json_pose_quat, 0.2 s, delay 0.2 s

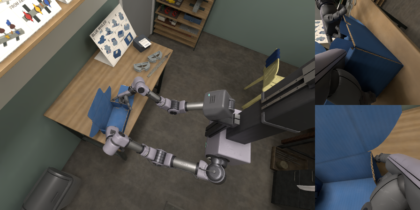R 701 -48 878, -12 80 -58, 96 -5 -26, 96, tips 25 -35 112, 29 135 105, 5 40 64, -11 38 58, -27 36 54. L 700 148 845, 41 2 -91, -5 100 0, 3, tips 15 -37 124, 21 -55 126, 5 -56 125, -12 -56 121, -30 -55 109. Base. Camera 429 355 1940, 3 -43 -90, -96 -27 10
{"right": {"position": [0.701, -0.048, 0.878], "rotation": [0.389, -0.684, -0.569, -0.237], "gripper": 0.096, "thumb": [0.025, -0.035, 0.112], "index": [0.029, 0.135, 0.105], "middle": [0.005, 0.040, 0.064], "ring": [-0.011, 0.038, 0.058], "little": [-0.027, 0.036, 0.054]}, "left": {"position": [0.700, 0.148, 0.845], "rotation": [0.209, -0.024, 0.978, 0.005], "gripper": 0.003, "thumb": [0.015, -0.037, 0.124], "index": [0.021, -0.055, 0.126], "middle": [0.005, -0.056, 0.125], "ring": [-0.012, -0.056, 0.121], "little": [-0.030, -0.055, 0.109]}, "base": [0.000, 0.000, 0.000]}

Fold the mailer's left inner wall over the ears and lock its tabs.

{"right": {"position": [0.699, -0.048, 0.873], "rotation": [0.387, -0.684, -0.570, -0.239], "thumb": [0.019, -0.032, 0.113], "index": [0.030, 0.135, 0.106], "ring": [-0.011, 0.037, 0.059]}, "left": {"position": [0.698, 0.149, 0.886], "rotation": [0.206, -0.026, 0.978, 0.005], "gripper": 0.006, "thumb": [0.015, -0.036, 0.124], "index": [0.021, -0.057, 0.125], "middle": [0.005, -0.057, 0.125], "ring": [-0.012, -0.058, 0.121], "little": [-0.030, -0.056, 0.109]}}
